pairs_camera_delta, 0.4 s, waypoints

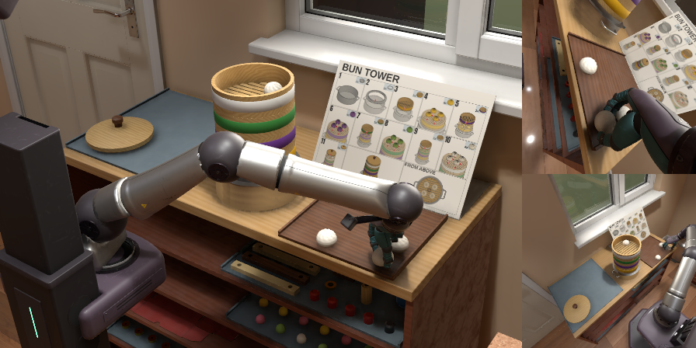R 264 174 1643, 14 84 53, -15 -51 85, 40, tips 15 18 124, 24 73 126, 7 72 125, -10 40 62, -21 39 56. Base. Camera 1045, -5 -85 -52

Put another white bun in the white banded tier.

position x=-39 y=-75 z=-5 grip=-15 thumb thumb_x=+1 thumb_y=+5 thumb_z=-1 index index_x=+0 index_y=-3 index_z=+0 middle middle_x=+0 middle_y=-3 middle_z=-1 ring ring_x=-1 ring_y=+1 ring_z=-3 little little_x=+0 little_y=+1 little_z=-1 | base forward=+0 left=+0 turn_left=+0.0
